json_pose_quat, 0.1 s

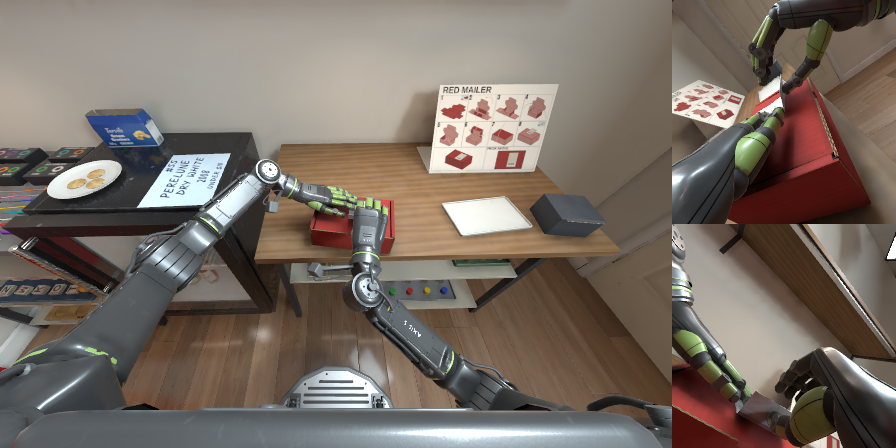R 500 -68 939, 85 -13 -52, 51 -8 86, 22, tips 15 28 124, 21 65 125, 4 65 126, -12 65 122, -28 67 110. L 553 27 854, -3 -29 -96, -6 96 -29, 30, tips 56 -104 74, 27 -143 97, 4 -154 101, -18 -146 96, -40 -123 85. Base. Head 0 50. Camera 96 2 1377, 64 0 -77, 0 -100 0
{"right": {"position": [0.500, -0.068, 0.939], "rotation": [0.371, 0.661, 0.567, 0.322], "gripper": 0.022, "thumb": [0.015, 0.028, 0.124], "index": [0.021, 0.065, 0.125], "middle": [0.004, 0.065, 0.126], "ring": [-0.012, 0.065, 0.122], "little": [-0.028, 0.067, 0.110]}, "left": {"position": [0.553, 0.027, 0.854], "rotation": [0.018, 0.027, -0.989, 0.145], "gripper": 0.030, "thumb": [0.056, -0.104, 0.074], "index": [0.027, -0.143, 0.097], "middle": [0.004, -0.154, 0.101], "ring": [-0.018, -0.146, 0.096], "little": [-0.040, -0.123, 0.085]}, "base": [0.000, 0.000, 0.000], "head": [0.001, 0.873]}

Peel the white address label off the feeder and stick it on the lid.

{"right": {"position": [0.500, -0.068, 0.934], "rotation": [0.318, 0.685, 0.592, 0.280], "gripper": 0.021, "thumb": [0.014, 0.028, 0.124], "ring": [-0.012, 0.066, 0.122], "little": [-0.028, 0.068, 0.110]}, "left": {"position": [0.551, 0.028, 0.840], "rotation": [0.028, 0.027, -0.993, 0.108], "gripper": 0.015, "index": [0.027, -0.142, 0.099], "middle": [0.003, -0.137, 0.117], "ring": [-0.018, -0.141, 0.102]}}
